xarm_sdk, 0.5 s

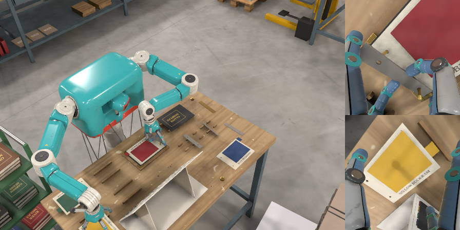R 518 -497 92, -10 1 -99, 6 100 1, 126, tips 0 -73 123, 94 0 111, 0 72 123, -96 0 108. L 340 47 35, 18 0 -98, -2 -100 -1, 18, tips 0 16 111, 79 0 120, 0 -15 111, -82 0 119. Base. Camera 1313 -795 1494, -50 50 -71, 74 67 -4
right.set_servo_cartesian([517.7, -497.0, 92.4, 179.7, -5.8, 176.5])
right.set_gripper_position(850)
right.move_thumb(0.0, -73.0, 123.1)
right.move_index(93.8, 0.0, 110.7)
right.move_middle(0.0, 72.3, 123.4)
right.move_ring(-95.9, 0.0, 108.4)
left.set_servo_cartesian([339.9, 47.1, 35.0, -179.4, -10.6, -1.5])
left.set_gripper_position(121)
left.move_thumb(0.0, 15.9, 110.7)
left.move_index(79.0, 0.0, 120.1)
left.move_middle(0.0, -15.4, 110.9)
left.move_ring(-82.0, 0.0, 119.2)
base.move(0.0, 0.0, 0.0)

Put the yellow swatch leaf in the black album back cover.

right.set_gripper_position(846)
right.move_thumb(0.0, -72.8, 123.1)
right.move_index(96.6, 0.0, 108.0)
right.move_middle(0.0, 71.4, 123.5)
right.move_ring(-95.4, 0.0, 109.0)
left.set_servo_cartesian([340.0, 46.5, 41.1, -179.6, -3.8, -1.5])
left.set_gripper_position(21)
left.move_thumb(0.0, 13.1, 108.1)
left.move_index(77.0, 0.0, 121.1)
left.move_middle(0.0, -9.4, 107.1)
left.move_ring(-77.0, 0.0, 121.2)
